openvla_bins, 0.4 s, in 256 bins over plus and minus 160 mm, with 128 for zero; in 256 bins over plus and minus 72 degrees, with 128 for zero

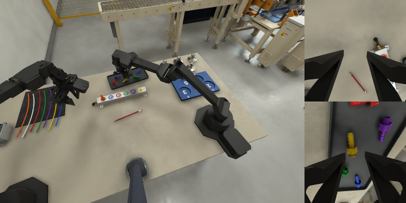R -177 -169 859, 2 33 94, -67 -69 26, 32. L -367 -4 620, 1 57 82, 14 -81 56, 38. Camera 657, 0 -57 -82

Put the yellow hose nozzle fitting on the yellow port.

129 135 139 128 129 128 122 128 128 128 128 128 128 146
